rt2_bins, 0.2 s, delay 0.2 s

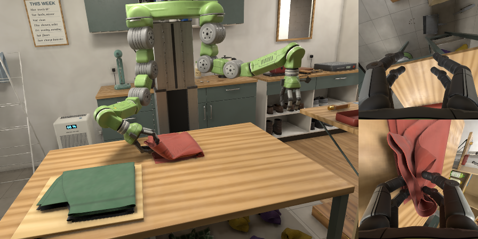R 424 -213 47, 0 76 -64, -5 64 76, 16, tips 18 -16 146, 18 15 145, -18 16 146, -18 -14 145. L 420 464 150, 0 0 -100, 97 -26 0, 60, tips 18 38 147, 18 -38 147, -18 -38 147, -18 38 147. Base. Camera 1427 -286 488, -93 18 -31, 21 98 -7

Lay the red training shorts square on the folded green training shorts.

0 129 125 129 117 129 128 172 128 131 128 128 127 128 128 127 128 128 130 128 128 128 128 128 128 128 133 128 128 128 128 128 128 128 128 128 128 128 128 128 128 128
